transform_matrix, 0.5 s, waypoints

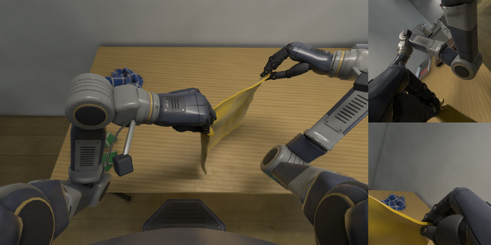R 462 -231 1110, 11 57 -81, 65 57 49, 0, tips 16 43 125, 21 53 126, 3 47 126, -12 47 122, -27 49 110. L 295 -46 1111, 17 -41 -89, -6 90 -43, 0, tips 15 -40 125, 22 -50 126, 5 -49 126, -13 -47 122, -28 -49 109. Base. Head 0 60. Camera 99 -1 1479, 50 0 -87, 0 -100 0
right matrix: -0.748 0.654 0.114 0.462 0.589 0.573 0.570 -0.231 0.307 0.493 -0.814 1.110; gripper: 0.000; thumb: 0.016 0.043 0.125; index: 0.021 0.053 0.126; middle: 0.003 0.047 0.126; ring: -0.012 0.047 0.122; little: -0.027 0.049 0.110
left matrix: -0.984 -0.061 0.167 0.295 -0.126 0.901 -0.415 -0.046 -0.125 -0.429 -0.895 1.111; gripper: 0.000; thumb: 0.015 -0.040 0.125; index: 0.022 -0.050 0.126; middle: 0.005 -0.049 0.126; ring: -0.013 -0.047 0.122; little: -0.028 -0.049 0.109
base: 0.000 0.000 0.000
head: 0.000 1.050

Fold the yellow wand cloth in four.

right matrix: -0.769 0.633 0.092 0.460 0.560 0.598 0.573 -0.231 0.308 0.493 -0.814 1.107; gripper: 0.001; thumb: 0.020 0.082 0.102; index: 0.019 0.029 0.115; middle: 0.005 0.036 0.119
left matrix: -0.984 -0.060 0.166 0.286 -0.124 0.902 -0.414 -0.051 -0.125 -0.428 -0.895 1.108; thumb: 0.021 -0.079 0.102; index: 0.018 -0.026 0.114; middle: 0.005 -0.037 0.119; ring: -0.013 -0.048 0.121
head: -0.001 1.051
